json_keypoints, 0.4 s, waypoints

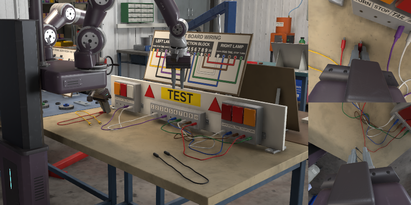R 333 -377 262, 10 10 -99, 70 -71 0, 21. L 456 257 28, 40 5 -92, 12 -99 0, 11. Base. Camera -802 -1442 530, 67 71 -21, 73 -69 0
{"right": {"points": [320.8, -388.9, 380.8, 318.6, -362.5, 261.9, 347.4, -391.8, 262.0]}, "left": {"points": [407.9, 251.4, 138.0, 457.6, 242.1, 28.1, 454.0, 272.7, 28.2]}, "base": [0.0, 0.0, 0.000]}

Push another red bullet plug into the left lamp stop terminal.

{"right": {"points": [319.7, -389.1, 381.1, 317.5, -362.8, 262.3, 346.3, -392.0, 262.4]}, "left": {"points": [428.1, 248.1, 187.8, 476.3, 239.6, 77.8, 475.6, 259.8, 77.8]}}
